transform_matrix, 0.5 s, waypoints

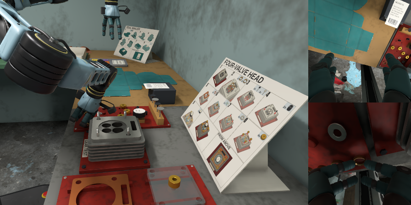R 285 -200 817, -34 24 -91, -59 -81 0, 15, tips 19 -15 108, 19 16 108, -19 10 107, -19 -11 107. L 517 135 1090, 0 0 -100, 0 -100 0, 112, tips 19 66 131, 19 -66 131, -19 -66 131, -19 66 131. Base. Camera 155 -934 1213, 47 80 -38, 87 -48 7
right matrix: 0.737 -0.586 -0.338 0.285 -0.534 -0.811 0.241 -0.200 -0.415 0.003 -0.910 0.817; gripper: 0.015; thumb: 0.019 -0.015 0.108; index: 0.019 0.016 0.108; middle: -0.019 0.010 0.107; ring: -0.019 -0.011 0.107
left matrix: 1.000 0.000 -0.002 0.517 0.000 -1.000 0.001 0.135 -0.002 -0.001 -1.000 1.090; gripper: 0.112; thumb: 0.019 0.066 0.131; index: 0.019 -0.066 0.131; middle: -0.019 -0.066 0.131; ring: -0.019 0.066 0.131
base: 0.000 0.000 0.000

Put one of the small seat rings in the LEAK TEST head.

right matrix: 0.736 -0.586 -0.339 0.287 -0.534 -0.810 0.242 -0.205 -0.416 0.003 -0.909 0.847; gripper: 0.001; thumb: 0.019 -0.011 0.106; index: 0.019 0.010 0.105; middle: -0.019 0.007 0.106; ring: -0.019 -0.007 0.106
left matrix: 1.000 0.000 0.002 0.517 0.000 -1.000 0.004 0.134 0.002 -0.004 -1.000 1.090
base: 0.001 0.000 0.000
